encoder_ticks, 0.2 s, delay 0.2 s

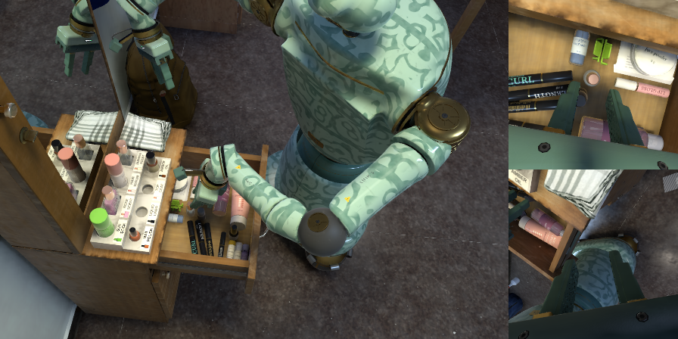R joints 8 72 22 126 139 -115 -105, 408 -346 256, 1 41 -91, -7 -91 -41, 36. L joints 97 4 -106 94 77 -72 -106, 508 -91 95, 25 -25 -94, -72 -69 -1, 31. Torso joints 129. Base. Camera 801 358 1133, -39 -35 -85, -75 65 8
2134,2865,2293,3484,3628,739,858,36,3146,2097,837,3115,2922,1232,841,31,129,0,0,2048

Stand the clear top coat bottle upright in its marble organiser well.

2134,2864,2293,3484,3628,739,858,36,3135,2092,833,3097,2914,1241,831,31,130,0,0,2048
